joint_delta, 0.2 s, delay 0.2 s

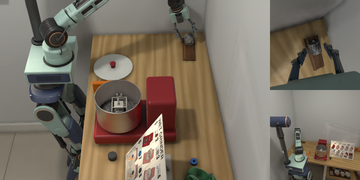R joints -25 58 6 66 -23 41 -45, 685 292 60, 34 -2 -94, 94 -5 34, 75. Torso joints 408. Base. Camera 421 -1517 1453, -1 71 -71, 100 -1 -3

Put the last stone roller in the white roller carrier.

R501519499487498492499500 B500500500
